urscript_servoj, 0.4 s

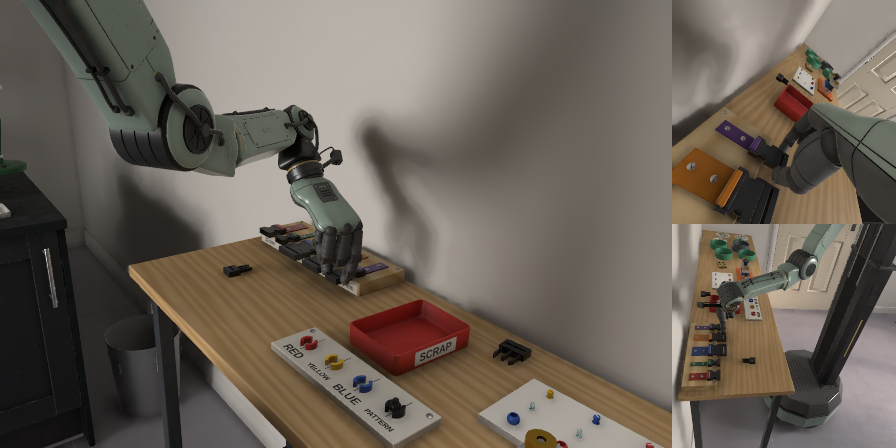R joints -27 29 59 -32 -106 118, 595 138 45, 0 0 -100, -8 -100 0, 14, tips 17 33 148, 22 79 151, 8 54 75, -14 52 67. Torso joints 730. Camera 9 -523 437, 63 71 -33, 76 -65 3
servoj([-0.4785, 0.5047, 1.0234, -0.5603, -1.8568, 2.0581])
rq_move(224)
set_thumb([0.017, 0.033, 0.148])
set_index([0.022, 0.079, 0.151])
set_middle([0.008, 0.054, 0.075])
set_ring([-0.014, 0.052, 0.067])
set_torso([0.730])

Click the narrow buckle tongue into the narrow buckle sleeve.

servoj([-0.4766, 0.5068, 1.0204, -0.5613, -1.8552, 2.0549])
rq_move(219)
set_thumb([0.018, 0.032, 0.148])
set_index([0.022, 0.081, 0.151])
set_ring([-0.014, 0.052, 0.068])
